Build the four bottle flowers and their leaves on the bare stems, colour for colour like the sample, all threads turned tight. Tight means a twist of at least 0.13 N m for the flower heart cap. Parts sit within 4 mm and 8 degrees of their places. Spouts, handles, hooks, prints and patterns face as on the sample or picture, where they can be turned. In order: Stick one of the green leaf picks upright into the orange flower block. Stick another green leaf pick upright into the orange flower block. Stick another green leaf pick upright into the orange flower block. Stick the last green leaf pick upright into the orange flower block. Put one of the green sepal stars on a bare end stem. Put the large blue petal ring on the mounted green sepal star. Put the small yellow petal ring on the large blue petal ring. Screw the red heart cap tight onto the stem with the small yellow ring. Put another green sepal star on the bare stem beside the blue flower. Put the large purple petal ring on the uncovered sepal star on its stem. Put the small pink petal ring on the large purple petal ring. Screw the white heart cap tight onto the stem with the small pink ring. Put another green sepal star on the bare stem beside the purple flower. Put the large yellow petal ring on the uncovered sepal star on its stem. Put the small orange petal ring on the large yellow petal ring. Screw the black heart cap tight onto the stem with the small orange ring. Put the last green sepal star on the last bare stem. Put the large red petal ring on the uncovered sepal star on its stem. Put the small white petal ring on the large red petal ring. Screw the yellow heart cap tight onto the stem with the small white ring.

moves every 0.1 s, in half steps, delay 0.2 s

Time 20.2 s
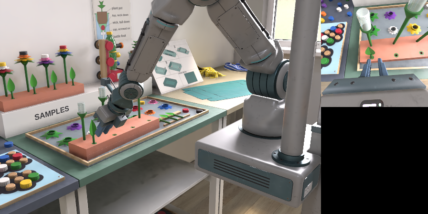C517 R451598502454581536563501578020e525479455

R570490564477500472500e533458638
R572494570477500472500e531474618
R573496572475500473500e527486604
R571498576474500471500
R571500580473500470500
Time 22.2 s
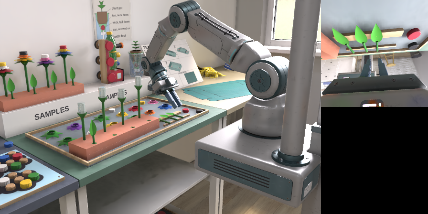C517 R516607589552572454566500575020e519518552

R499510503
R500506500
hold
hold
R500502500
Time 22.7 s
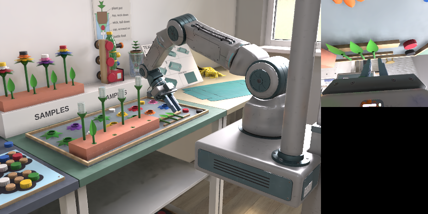C517 R515611591554570453566500575020e519522553

R500514500
R499526498
R499530498
R500526500
R500514500
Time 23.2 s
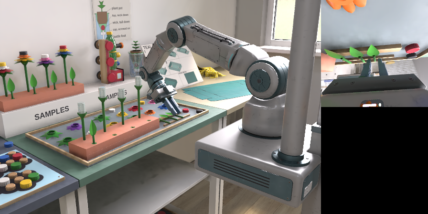C517 R515617590554570453566500575020e518525554

hold
R500498500501498502486
hold
R500500500500500500500
hold
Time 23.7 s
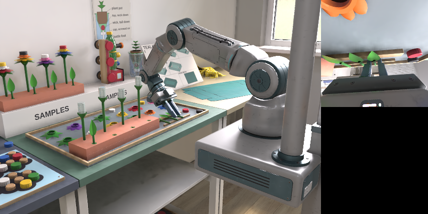C517 R515617591553571454565500576007e518525554

R502498499
R502484499
R502466496501500502500
R507458481507500507500
R510458465514500515500
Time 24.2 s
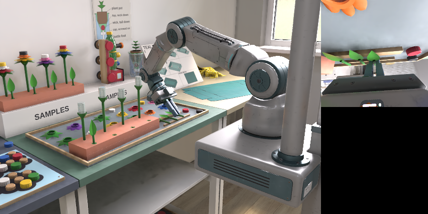C517 R515614590553571454565500576007e519522554

R502458444519500521500
R490460430522498526500
R479464423524498530500
R469468423524500530500
R461472425524500530500
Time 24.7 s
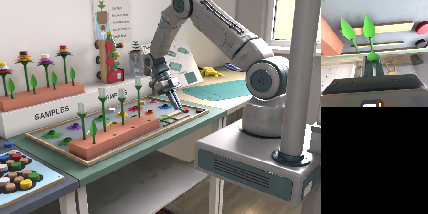C517 R514603575536588469565500576007e525492537

R456474426524500530500
R454476425524500530500
R451480429524500530500
R448482431523498528500
R444484432523498528500
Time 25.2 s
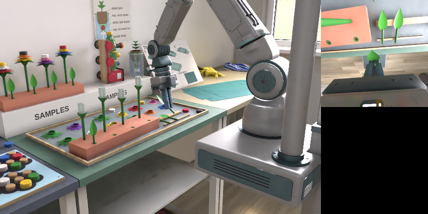C517 R502596554510599491564501576007e536472516

R442486433524500530500
R441486436524500530500
R438488438524500530500
R437492441526498529500
R442494447524498525500
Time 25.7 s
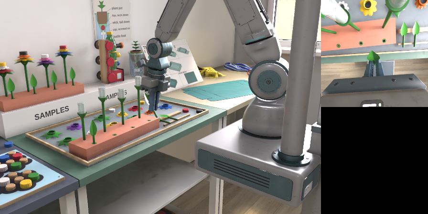C517 R486592536482597514564501577007e541465499

R446496454520500523500
R445500459518500524500
R438504459521498525500
R433508463522498526500
R426514474523500528500
